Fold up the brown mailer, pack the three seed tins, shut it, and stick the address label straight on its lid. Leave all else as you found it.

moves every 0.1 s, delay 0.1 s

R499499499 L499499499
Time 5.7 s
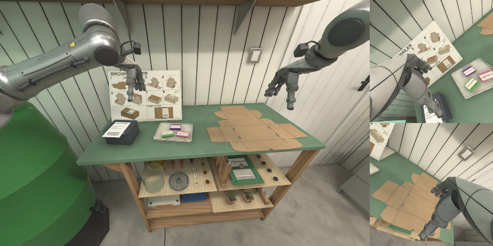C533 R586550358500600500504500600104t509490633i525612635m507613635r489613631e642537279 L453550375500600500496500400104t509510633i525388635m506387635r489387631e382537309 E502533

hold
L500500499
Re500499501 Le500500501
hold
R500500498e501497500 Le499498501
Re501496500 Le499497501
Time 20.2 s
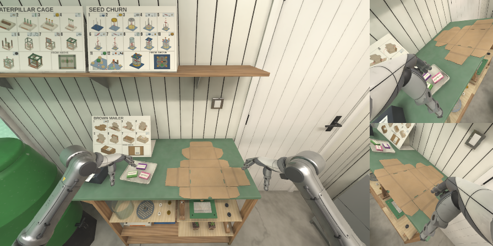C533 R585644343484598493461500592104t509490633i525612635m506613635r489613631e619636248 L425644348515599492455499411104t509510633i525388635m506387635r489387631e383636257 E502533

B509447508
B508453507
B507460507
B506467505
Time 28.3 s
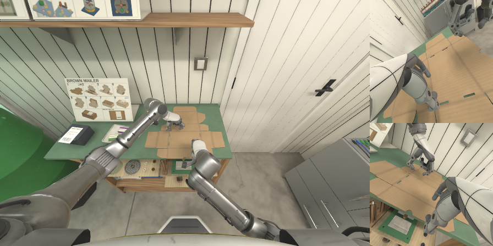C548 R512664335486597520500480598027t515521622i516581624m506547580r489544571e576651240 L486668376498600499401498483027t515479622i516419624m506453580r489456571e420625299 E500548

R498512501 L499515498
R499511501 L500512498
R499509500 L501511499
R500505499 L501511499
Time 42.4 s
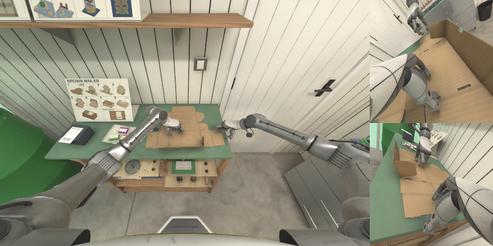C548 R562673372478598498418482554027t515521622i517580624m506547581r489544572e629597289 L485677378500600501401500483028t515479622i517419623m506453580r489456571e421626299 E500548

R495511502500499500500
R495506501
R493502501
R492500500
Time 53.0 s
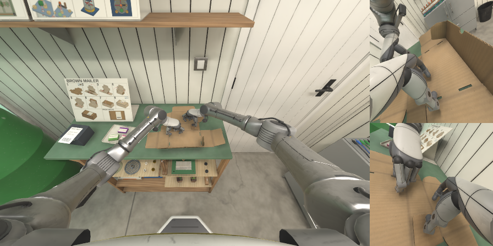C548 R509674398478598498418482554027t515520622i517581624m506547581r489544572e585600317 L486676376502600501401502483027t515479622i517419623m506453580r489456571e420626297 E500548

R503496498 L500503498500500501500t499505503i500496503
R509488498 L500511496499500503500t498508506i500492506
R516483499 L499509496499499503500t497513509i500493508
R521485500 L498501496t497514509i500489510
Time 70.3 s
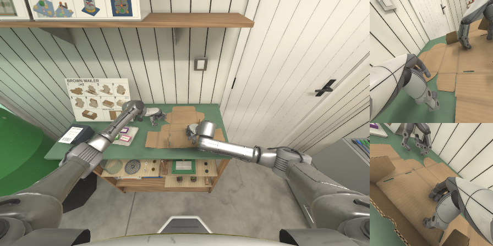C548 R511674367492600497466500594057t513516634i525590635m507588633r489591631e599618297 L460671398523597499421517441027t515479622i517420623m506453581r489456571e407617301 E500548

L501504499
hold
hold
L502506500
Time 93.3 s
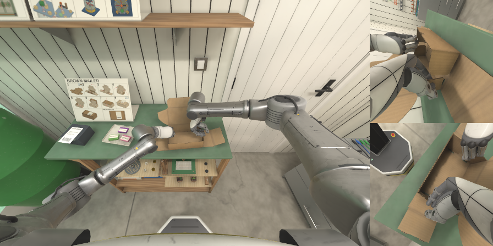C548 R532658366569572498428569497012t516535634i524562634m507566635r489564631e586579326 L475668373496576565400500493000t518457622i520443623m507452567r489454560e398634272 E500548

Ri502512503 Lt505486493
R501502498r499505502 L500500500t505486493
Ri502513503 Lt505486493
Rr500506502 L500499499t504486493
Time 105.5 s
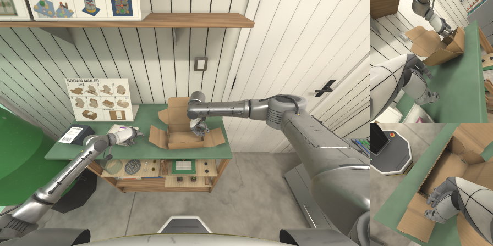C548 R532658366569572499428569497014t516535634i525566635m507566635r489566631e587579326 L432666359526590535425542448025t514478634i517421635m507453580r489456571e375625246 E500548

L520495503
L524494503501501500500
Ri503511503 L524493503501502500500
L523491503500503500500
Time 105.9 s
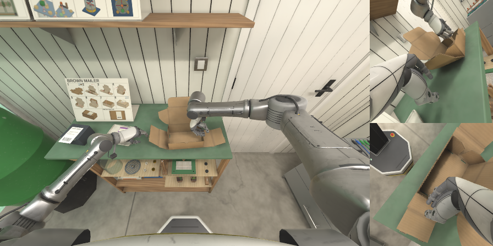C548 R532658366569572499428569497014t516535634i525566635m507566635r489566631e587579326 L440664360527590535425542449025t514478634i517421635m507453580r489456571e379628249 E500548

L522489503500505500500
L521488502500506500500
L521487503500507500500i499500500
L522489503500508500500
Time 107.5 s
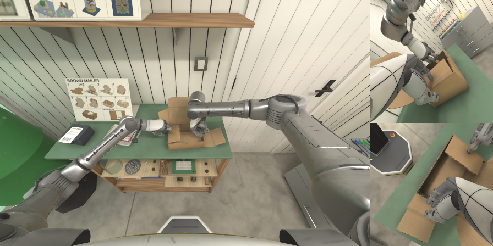C548 R532658366569572499428569497014t516535634i524566635m507566635r489567631e587579326 L477659364534591524408538489025t514478634i516421636m507453580r489456571e391625279 E500548

L508512498503500517500e512503508
L506512499502499519500i500501500e512502511
L506511499503498518500i500502500e512501512
Ri503512503 L504510499503498516500i500502500e512501510
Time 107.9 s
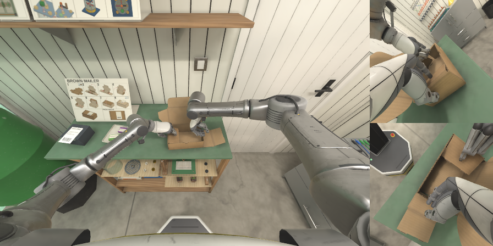C548 R532657366569572499428569497014t516535634i524565635m507566635r489566631e586579326 L479664364512595528402515490027t514478634i516418636m507453580r489456571e395626282 E500548

Rr500506502 L503507499502499513500i501503500e512501509
L502504499501499508500
Li501503499
Li501503499
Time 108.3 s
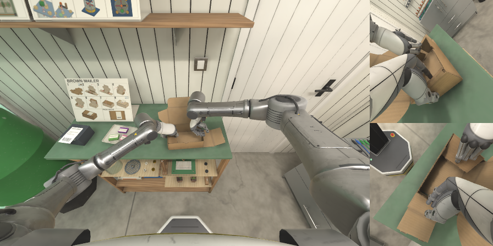C548 R532658366569572499428569497014t516535634i525565636m507566635r489566632e586579326 L480666364497595531401501489026t514478634i516419636m507453580r489456571e398626284 E500548

Li500504500
L499502499500500501500i500501500
L499502499500500503500t500496500i500499500
L499502500499500505500
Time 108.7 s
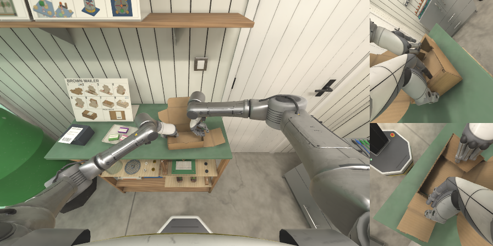C548 R532658366569572499428569497014t516535634i525565636m507566635r489566632e586579326 L480666364496595531401500489026t514478634i516419635m507453580r489456571e398626285 E500548

Ri502512502 L498503500499500506500t501496500
Rr499505501 L498504500499500507500t501496500
L498504500499500508500i501500500
L497505500499499509500t501497500
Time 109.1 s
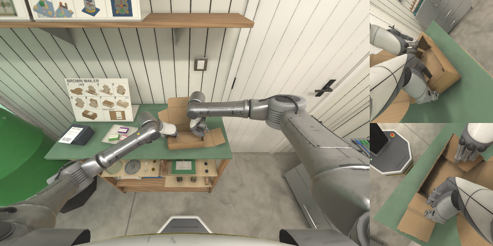C548 R532658366569572499428569497014t516535634i525565636m507566635r489567632e586579326 L479666364488595530401491489021t515472634i516417635m507453580r489456571e400625288 E500548

L497505500498499509500t501497500i501500500
L496506500498499509500i501500501
L496506500499499507500t501497500i501500501
Ri503513502 L496506500499500506500t500495499i501509500m500500499r500500499
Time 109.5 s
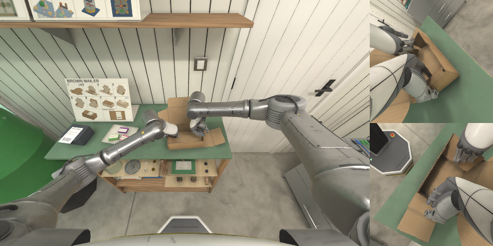C548 R532658366569572499428569497014t516535634i525565635m507566635r488566631e586579326 L478667364478593529403480489021t515470634i515412635m507453580r489456571e402624291 E500548

L495506500499500502500t500495499i502510500m500500498r500500498
L494506500500499497500t500496499m500500497
L493505500501499494500t500496499r500500498
L493505499501499492500t500497499
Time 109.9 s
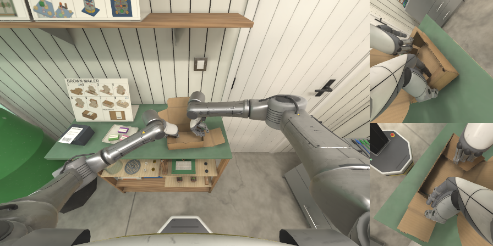C548 R532658366569572499428569497014t516535634i525565635m507566635r489566631e586579326 L478667364481594529402483489019t516468634i515412635m507453578r489456569e400624289 E500548

L494505499500499492500t499498499m500500499
L494504500500500492500t499498499
L494503500501500491500t499499500
Ri502514503 L494503499501499490500t499498500
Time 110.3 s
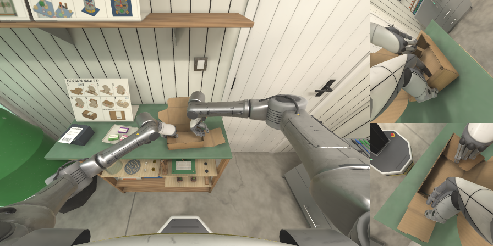C548 R532658366569572499428569497014t516535634i525565635m507566635r489566631e586579326 L477667364494595530401497489018t516467633i516414635m507452576r489456568e396625284 E500548

L494503499501499490500t500497499
L495503499501500490500t500493498i500508499
L494504499501500490500t501491498i500508499m500501499r500500499
L493504499501499489500t501488498i500508499
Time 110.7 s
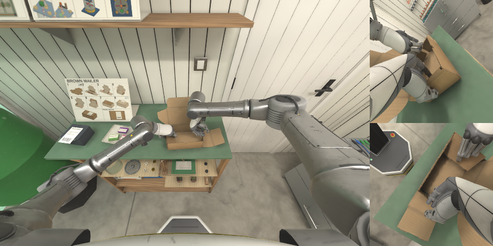C548 R532658366569572499428569497014t516535634i525567636m507566635r489566631e586579326 L477667364507594532401511489019t515470634i516418635m507451577r489456568e393626280 E500548

L494505499501499489500t502486497r500499499
Ri502511502 L494506499501500489500t502485496i501508499m500502499r500499499
L494506500501500491500t502483496i501508499m500502499
L494507500500500493500t501484496i501512498m500502499r500500499
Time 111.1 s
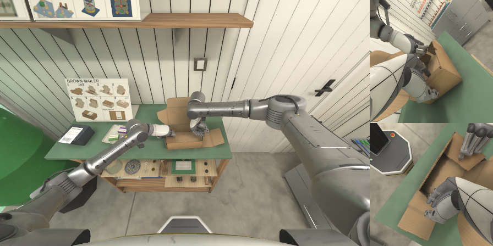C548 R532658366569572499428569497015t516535634i525567636m507566635r488566631e586579326 L476667364520592534404525489020t515470634i516420635m506448579r489455567e390627276 E500548

L495507500495501496500t501483496i501512498
Ri502510502r500506502 L497507501490502499500t501483495i501512497m500503498
L498507502487503502500t501482495i501511498r500500499
L499508502485503503500t502481494i502511497
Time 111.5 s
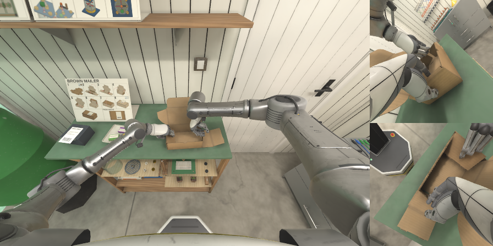C548 R532658366569572499428569497014t516535634i525567636m507566635r489566631e586579327 L476667365522594526404526489017t515469634i517425634m506447577r489456566e390623282 E500548

L499510502485502502500t502480494i502512497
Ri502509501 L500513501487502502500t502480494i502513497m500502501r500500499
L500516501490502502500t502479493i502513497m500503501
Ri502509502 L499518500492501501500t502478493i502514497m500503501
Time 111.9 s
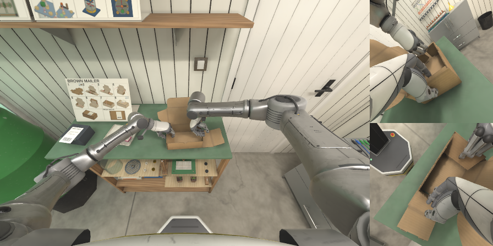C548 R532658366569572499428569497014t516535634i525567635m507566635r489566632e586579327 L477667365518598508402519489014t516468634i517426634m507448572r489456565e394619291 E500548

Rr500505501 L499519499t502477492i502515496r500499499
L499519499496500500500t502476492i501516496m500503501
Ri502509502 Lt503475491i502517495
L498518499t502473490i502517495m500503501r500500499
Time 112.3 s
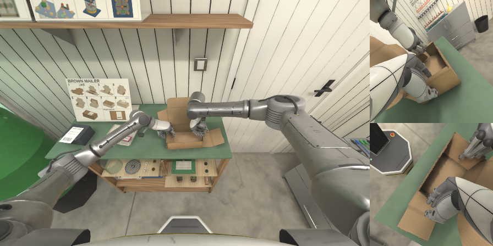C548 R532658367569572499428569497014t516535634i525566636m507566635r489567632e586579328 L477668366516599505402517489014t516468633i517427634m507448571r489455564e394618293 E500548

Ri502509502 Lt503472490i503518495
L499517498499500502500t503471490i503519495
Rr500504501 L500515498502500507500t503470489i503520494m500503501
L501514497504500510500t503470488i502521493r500500499
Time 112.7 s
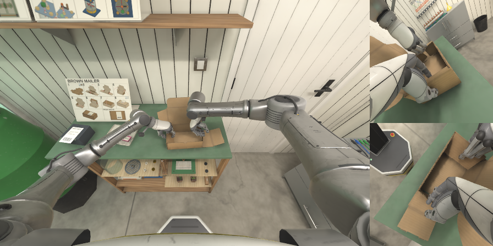C548 R532658367569572499428569497014t516535634i525566636m507566635r489566631e586579327 L477668366513599506401513490013t516468633i518428633m507449570r489455563e394618293 E500548

L502512497506500512500t503469488i502522493m500502500
Ri501509502 L502510497507500513500t503468487i503523493m500501499r500499499
L502508497507500514500t504466486i504523493
L502507498506500515500t504465485i504524493
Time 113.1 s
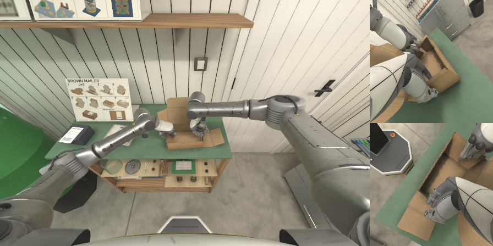C548 R532658366569572499428569497014t516535634i525566636m507566635r489566631e586579327 L477667365496599517400498490013t515469634i516428632m507451570r489454562e395618294 E500548

Rr499505502 L501506498506500515500t504463484i504524492
L501505498506500514500t504461483i504525492m500500499r500500499
L500504499505500513500t505460482i505526491
Rr499506502 L498504499504499507500t505458481i505527491
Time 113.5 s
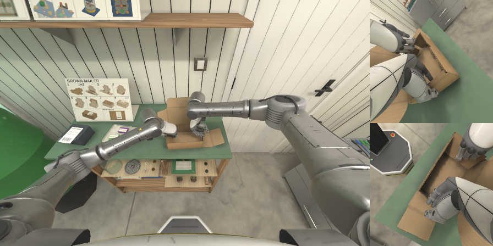C548 R532658366569572499428569497014t516535634i525566636m507566635r489566631e586579326 L478667364481595526402483490014t515471635i516429632m507452569r489454561e398618295 E500548

L497505499502499501500t505458481
L496505499501500497500t505458481
L496505499500500495500t505459481m500500499
L497505499500500494500t505461481i503529489
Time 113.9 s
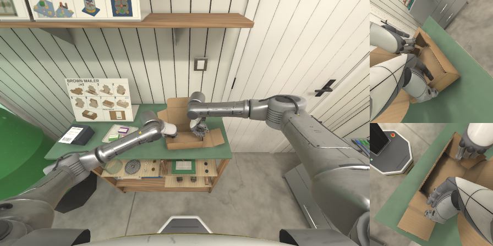C548 R532658366569572499428569497014t516535634i525566636m507566635r489566631e586579326 L477667365486594530401489488013t515468634i518427633m507452568r489454561e395620290 E500548

Rr499507501 L497505499501500494500t505462482i503530488
Ri502509501 L497505499501500493500t504463483
L498505499501500492500t504465484i504531488
Rr499507502 L498505498501500492500t504465484i502532487e496507488
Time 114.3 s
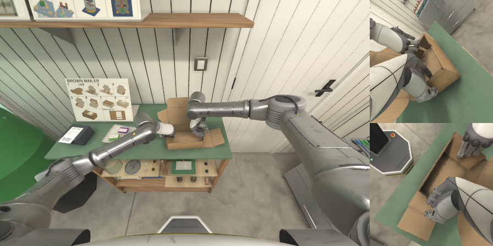C548 R532658366569572499428569497014t516535634i525566635m507566635r489566631e586579326 L476667365498595531401502488010t516465633i521426634m507452567r489454561e391621286 E500548

L498506497501500491500t504466484
L498506498501501491500t504465484
L498506499500501491500t504466484i503529488
Ri502508503 L498506499500500491500t504466484
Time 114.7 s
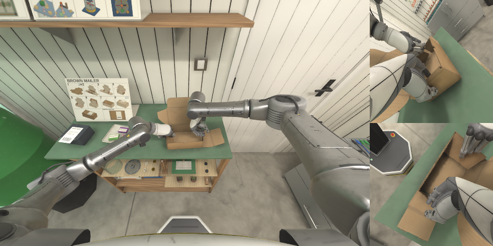C548 R532658366569572499428569497014t516535634i525566635m507566635r488566631e586579326 L476667365512594533402516489009t516465633i516429633m507452567r489454561e388622281 E500548

L498506499501499491500t504467485
Rr500507503 L499506499501499491500t504468485
L500506499500499493500t503469486i505531487
L501506500495500497500t503470487
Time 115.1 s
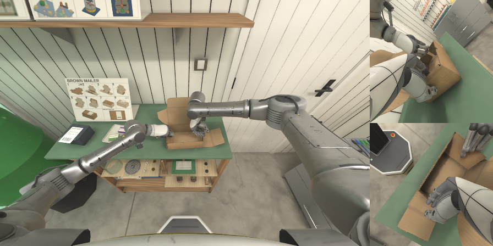C548 R532658366569572499428569497014t516535634i525565636m507566635r489566631e587579326 L476667365523591534405528490007t517463632i517427634m507452567r489454561e386622278 E500548

Rr499507502 L503506500489502501500t503470487
Ri501509501 L504506501485503503500t503470487i504532486
L504507501484503504500t503470487
L504510501486502504500t502470487
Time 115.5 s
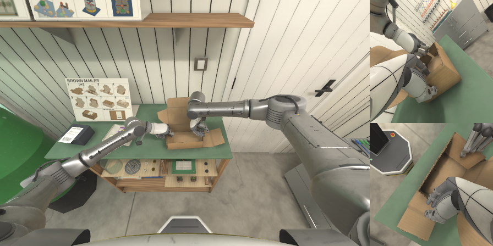C548 R532658366569572499428569497014t516535634i525566636m507566635r489566632e587579327 L476667365522596519404524489007t517463632i518428634m507452567r489454561e388616288 E500548

Rr499507501 L504514500489502503500t502470487
L503517499491501502500t504467484i504528489
L503520499493500502500t504467484
Ri501508502 L503521498495500502500t503467485
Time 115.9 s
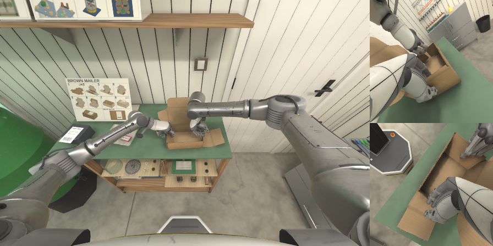C548 R532658366569572499428569497014t516535634i525566635m507566635r488567631e586579327 L476667366519598506403519489008t517463632i520428634m507451567r489454561e391614294 E500548

Rr500505502 Lt503467485
Lt504467485
Lt504467485
Ri502508502r500505501 Lt503467485
Rr500505501 L504519496500502505500t503467485
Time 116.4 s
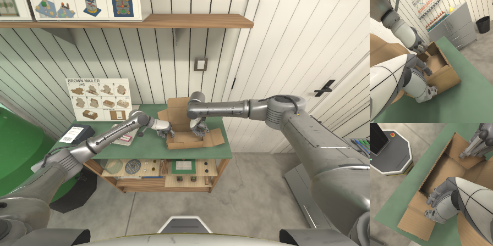C548 R532658367569572499428569497014t516535634i525566635m507566635r488567632e586579328 L476667367518598504403519488008t517463632i522428634m507451566r489454561e391614295 E500548

L505517496502502509500t503467485
Rr500505501 L506516495504501512500t503467485
L506514495506501514500t503467485
L506512495506502515500t504466484
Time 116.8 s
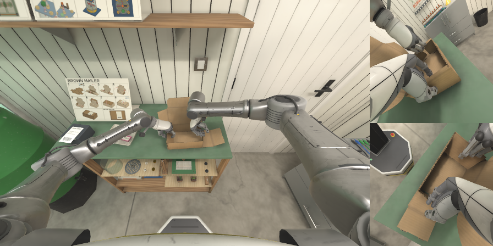C548 R532658367569572499428569497014t516535634i525565636m507566635r489566631e586579327 L477667366506599511401507488008t516465633i522429633m507452567r489454561e392613296 E500548

L505511495506502516500t504464483
L504510496507502516500t504463483
L503508496507501515500t504462483
L502507497506501514500t505461482
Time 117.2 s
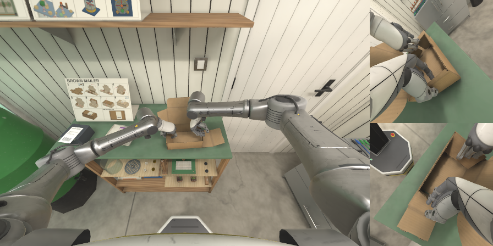C548 R532658366569572499428569497014t516535634i525565636m507566635r489566631e586579327 L477667365487597522401489489012t515469634i522431632m507452567r489454561e394613297 E500548

Rr499505502 L501506497505501513500t505460481
L499505498503501507500t505459481i499524492
L497505498502501501500t505458481
Rr499506502 L496505499502501497500t505458481
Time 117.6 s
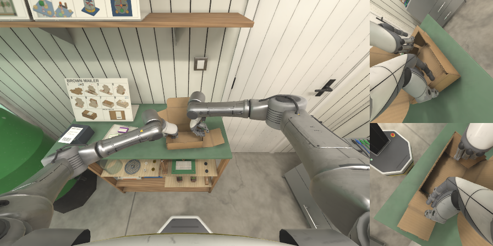C548 R532658366569572499428569497014t516535634i525565636m507566635r489566631e586579326 L478667364480594528402483489013t515470634i519431632m507452567r489454561e394614296 E500548

L496504499501500495500t505460481i504526490
Ri501508501 L496504499501499494500t505460482
L497504499501499492500t504462483i504528489
L498505498501499492500t504464483
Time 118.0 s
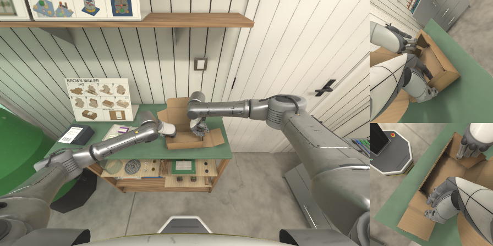C548 R532658366569572499428569497014t516535634i525565635m507566635r489565631e586579326 L477667365491595530401494489010t516467634i520429633m507452567r489454561e390615291 E500548

Rr499507502 L498505497501500492500t503465484i501529488
L498505497501500491500t503466484
Ri502508502 L499505497501500491500t503467485i498530486
L499506496501501491500t503468485
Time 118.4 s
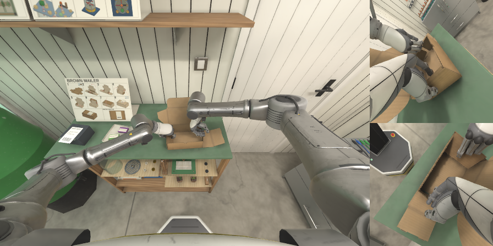C548 R532658365569572499428569497014t516535634i525566635m507566635r489565631e587579326 L476667365504595532401509487008t516464633i526429634m507452567r489454561e387617286 E500548

L499506496501502490500t503468486i496531486
Rr499507502 L499505497500501490500t503469487
L500505497500501491500t503470487
Rr499508502 L500505497501501492500t503471488i499533485
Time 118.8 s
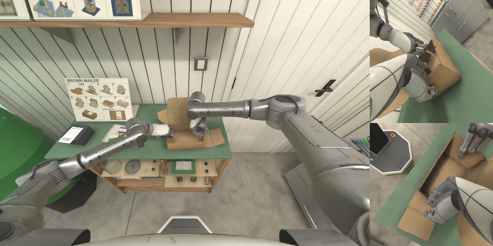C548 R532658366569572499428569497014t516535634i525565635m507566635r489566631e587579326 L476667365518592534403523488007t517463632i523428635m507452567r489454561e384616282 E500548

L501505497500500493500t503472488
Ri501509503 L502505499495501497500t503472488
L503506500489503501500t503472488
Rr500507502 L504506501485503503500t503472488
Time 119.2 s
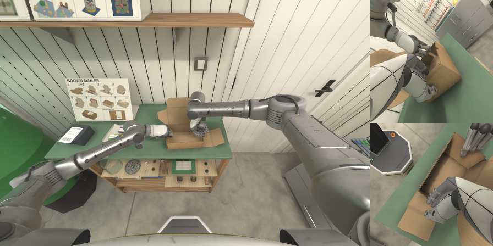C548 R532657366569572499428569497014t516535634i525566636m507566635r488567631e587579327 L476667365524592530405528489006t517463632i518429634m507452567r489454561e383613286 E500548

L504507501484503504500t503472488
L504510501486503504500t503471488
Ri502508501 L504513500489501503500t504467484i504527489
L503517499491500502500t504466484
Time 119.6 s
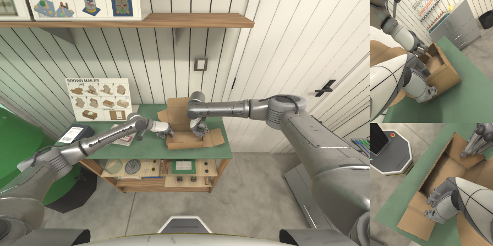C548 R532658366569572499428569497014t516535634i525566636m507566635r489567632e587579327 L476667365520598510403521490007t516464632i517430633m507452567r489454561e387608295 E500548

L503520498493500502500t503466484
Rr499506501 L503520498495501502500t503467485
Rr500505501 Lt503467485
L503520497t504467485
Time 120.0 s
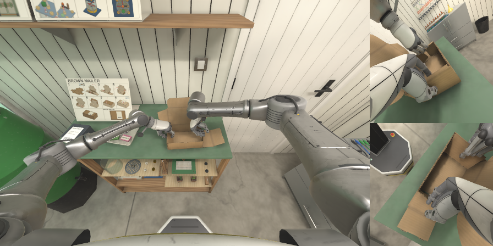C548 R532658367569572499428569497014t516535634i525566636m507566635r488568632e586579328 L476667366518598504402518489007t517463632i519429633m507451566r489454561e389607298 E500548

Lt504467484
Rr500504501 Lt504467484
L504519497499500505500t504467484
L505517496502500509500t504467485
L506515496504500512500t504467485
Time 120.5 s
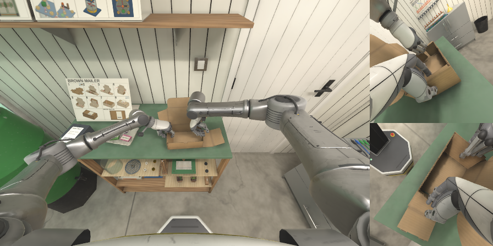C548 R532658367569572499428569497014t516535634i525566635m507566635r489567631e587579327 L476667366514599506402514489007t516463632i519429633m507451566r489454561e389607299 E500548

Rr500504502 L506514496506500514500t504467485
L505512496506500514500t504466484
L504510496506501514500t504464483i502524491
L504509496507501515500t504463483
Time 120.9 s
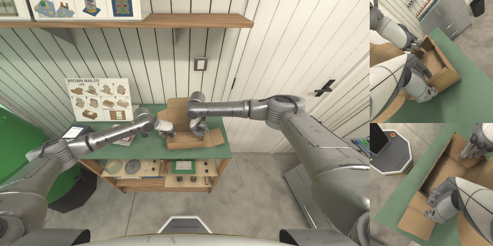C548 R532658366569572499428569497014t516535634i525565635m507566635r489566632e586579327 L477667366496599516401497490009t516467633i519432632m507452567r489454561e390606300 E500548

Ri501508501r499505501 L504507497507500515500t504462483
L503506497506500514500t505461482
Ri501508502 L501505498505500512500t505460482i503522493
L499504498503500506500t505459481
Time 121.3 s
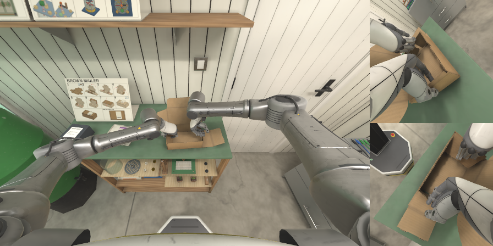C548 R532658366569572499428569497014t516535634i525565635m507566635r489565631e586579326 L478667365479594526402481489011t515470634i518434630m507452567r489454561e393607301 E500548

Rr499506502 L498504498502500500500t505459481
L497504498502500496500t505459481
L497505498501500494500t505460481
Rr499506502 L497505499501500493500t505461481
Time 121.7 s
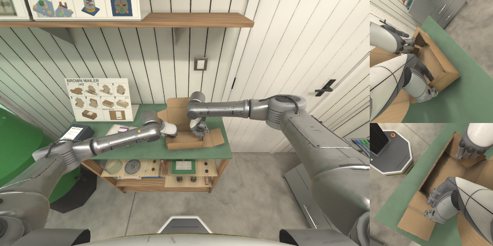C548 R532658366569572499428569497014t516535634i525565635m507566635r489565631e586579326 L477667364485594529401488489010t515468634i519433632m507452567r489454561e390608297 E500548

L497505499501500493500t504461482i502524491
Rr499507502 L497505498501499492500t504463483i502524490
Ri502509502 L498505499501499492500t504464483i504525489
L498505499501499491500t504464484
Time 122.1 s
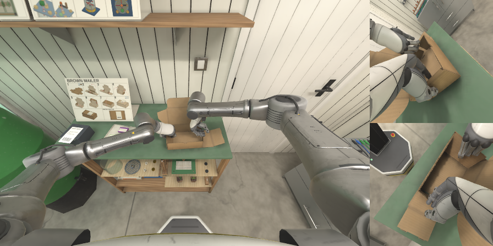C548 R532658366569572499428569497014t516535634i525565635m507566635r488566631e586579326 L477667364498595531401501489008t516466633i518432633m507452567r489454561e386609292 E500548

L498505497501500491500t503466484i499526488
Rr500507501 L498506496501501491500t504466484i492525489
L498507497501501491500t505465484
L498506497501501491500t505466484i491527487
